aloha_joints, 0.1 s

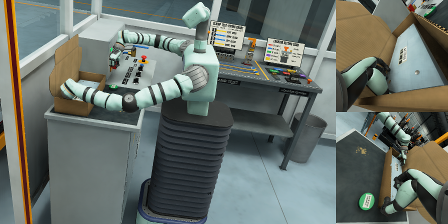R joints 63 65 -46 107 113 -74 8, 490 -163 1036, 2 1 -100, 45 90 2, 9, tips 13 13 91, 18 35 53, 5 34 54. L joints 62 31 -32 49 110 -69 -38, 661 139 932, 13 -23 -96, -46 85 -26, 32, tips 13 -9 91, 13 -70 92, 5 -37 62. Torso joints 274. Base. Camera 212 1509 1676, -4 -89 -46, -99 -3 15
[1.085, 0.543, -0.552, 0.849, 1.928, -1.197, -0.661, 0.39, 0.013, -0.009, 0.091, 0.013, -0.070, 0.092, 0.005, -0.037, 0.062, 1.095, 1.141, -0.799, 1.870, 1.976, -1.289, 0.138, 0.12, 0.013, 0.013, 0.091, 0.018, 0.035, 0.053, 0.005, 0.034, 0.054, 0.274, 0.000, 0.000, 0.000]

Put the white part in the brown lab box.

[1.084, 0.540, -0.547, 0.839, 1.935, -1.200, -0.671, 0.37, 0.013, -0.009, 0.090, 0.013, -0.069, 0.092, 0.005, -0.037, 0.062, 1.093, 1.156, -0.801, 1.879, 2.002, -1.304, 0.131, 0.11, 0.013, 0.013, 0.091, 0.018, 0.035, 0.053, 0.005, 0.034, 0.054, 0.274, 0.000, 0.000, 0.000]
